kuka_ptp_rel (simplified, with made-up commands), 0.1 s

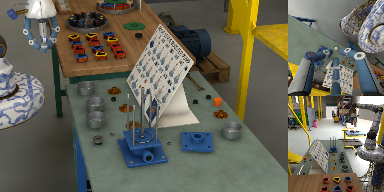R joints -39 -35 -64 99 -32 97 -114, 222 -289 433, 0 0 -100, 0 100 0, 20, tips 0 -18 146, 15 9 147, -15 9 147. Torso joints 570. Base. Camera 133 -1607 958, 25 85 -47, 96 -28 2

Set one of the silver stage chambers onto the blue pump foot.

PTP_REL {A1 0.76, A2 1.34, A3 1.21, A4 -0.38, A5 0.47, A6 0.09, A7 1.86}
GRIP(19.6)
